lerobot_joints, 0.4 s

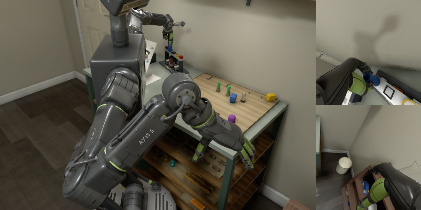R joints -34 75 79 119 89 -98 15, 314 -463 358, 0 0 -100, 100 0 0, 96, tips 15 -12 123, 21 106 124, 4 106 125, -13 107 122, -28 104 102. L joints 38 100 -64 55 80 -48 57, 229 856 173, 1 1 -100, -6 -100 -1, 20, tips 15 -31 124, 24 -64 125, 5 -66 124, -10 -42 56, -22 -41 51. Torso joints 443. Base. Camera 174 -902 801, -2 84 -55, 100 1 -1
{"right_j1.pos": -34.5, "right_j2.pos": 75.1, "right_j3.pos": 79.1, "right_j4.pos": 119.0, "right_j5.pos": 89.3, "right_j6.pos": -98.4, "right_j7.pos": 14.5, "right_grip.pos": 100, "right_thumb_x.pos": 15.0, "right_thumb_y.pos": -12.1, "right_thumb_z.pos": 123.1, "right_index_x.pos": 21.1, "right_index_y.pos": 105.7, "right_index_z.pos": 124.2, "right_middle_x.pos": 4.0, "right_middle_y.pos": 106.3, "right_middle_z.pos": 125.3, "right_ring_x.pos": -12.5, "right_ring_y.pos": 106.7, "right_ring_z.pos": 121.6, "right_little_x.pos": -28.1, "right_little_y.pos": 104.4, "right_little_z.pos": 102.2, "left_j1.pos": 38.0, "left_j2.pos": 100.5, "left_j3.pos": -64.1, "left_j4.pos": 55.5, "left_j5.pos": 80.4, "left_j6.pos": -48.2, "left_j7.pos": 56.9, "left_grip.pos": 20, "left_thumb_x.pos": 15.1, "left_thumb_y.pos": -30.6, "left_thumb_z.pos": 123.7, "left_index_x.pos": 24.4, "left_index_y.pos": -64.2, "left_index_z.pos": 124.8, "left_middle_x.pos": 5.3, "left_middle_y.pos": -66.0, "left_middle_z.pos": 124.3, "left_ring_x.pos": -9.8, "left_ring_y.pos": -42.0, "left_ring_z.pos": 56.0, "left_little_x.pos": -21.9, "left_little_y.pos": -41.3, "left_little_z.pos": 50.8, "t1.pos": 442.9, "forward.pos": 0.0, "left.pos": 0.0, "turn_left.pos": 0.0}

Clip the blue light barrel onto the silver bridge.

{"right_j1.pos": -34.4, "right_j2.pos": 75.3, "right_j3.pos": 79.1, "right_j4.pos": 119.1, "right_j5.pos": 89.4, "right_j6.pos": -98.4, "right_j7.pos": 14.7, "right_grip.pos": 100, "right_thumb_x.pos": 14.9, "right_thumb_y.pos": -12.0, "right_thumb_z.pos": 123.1, "right_index_x.pos": 21.1, "right_index_y.pos": 105.6, "right_index_z.pos": 124.3, "right_middle_x.pos": 3.9, "right_middle_y.pos": 106.3, "right_middle_z.pos": 125.3, "right_ring_x.pos": -12.6, "right_ring_y.pos": 106.7, "right_ring_z.pos": 121.6, "right_little_x.pos": -28.2, "right_little_y.pos": 104.3, "right_little_z.pos": 102.2, "left_j1.pos": 37.7, "left_j2.pos": 99.5, "left_j3.pos": -64.8, "left_j4.pos": 54.6, "left_j5.pos": 80.8, "left_j6.pos": -47.5, "left_j7.pos": 56.8, "left_grip.pos": 5, "left_thumb_x.pos": 18.2, "left_thumb_y.pos": -57.3, "left_thumb_z.pos": 113.0, "left_index_x.pos": 22.0, "left_index_y.pos": -49.8, "left_index_z.pos": 120.1, "left_middle_x.pos": 5.2, "left_middle_y.pos": -52.5, "left_middle_z.pos": 118.8, "left_ring_x.pos": -9.9, "left_ring_y.pos": -41.8, "left_ring_z.pos": 56.5, "left_little_x.pos": -21.5, "left_little_y.pos": -41.1, "left_little_z.pos": 51.2, "t1.pos": 442.6, "forward.pos": -0.1, "left.pos": -0.1, "turn_left.pos": 0.0}
